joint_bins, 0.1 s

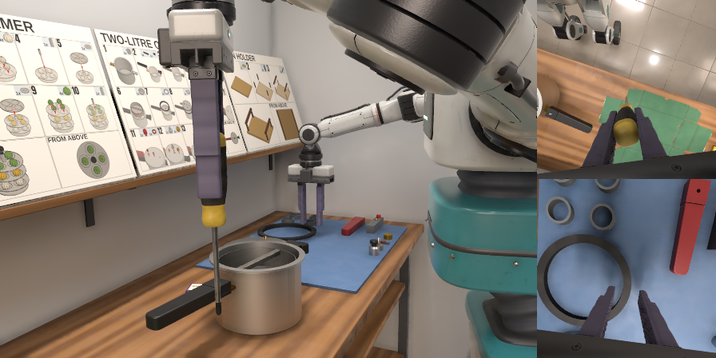R joints 92 76 -108 77 94 -75 -78, 432 -559 58, 0 0 -100, -98 21 0, 40. L joints 117 66 -87 108 -70 113 -119, 382 330 328, 0 0 -100, -26 97 0, 29. Torso joints 373. Base. Camera 194 789 412, 26 -95 -16, -97 -26 -3

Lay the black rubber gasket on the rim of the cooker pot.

124 126 127 125 129 132 127 80 128 128 128 128 128 128 128 0 128 128 128 128
